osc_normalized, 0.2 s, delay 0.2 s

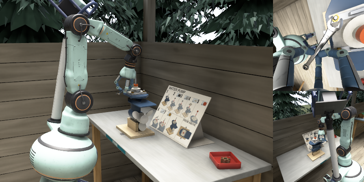R 248 62 991, -17 17 -97, 66 -71 -24, 6, tips 0 -19 133, 6 4 133, -6 4 133. Base. Camera -430 -1376 1313, 46 87 -20, 88 -47 0

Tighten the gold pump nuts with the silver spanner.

[0.003, 0.005, -0.014, 0.000, 0.000, 0.000, 1.00, 0.000, 0.000, 0.000, 0.000, 0.000, 0.000, 0.000, 0.000, 0.000, 0.000, 0.000, 0.000]
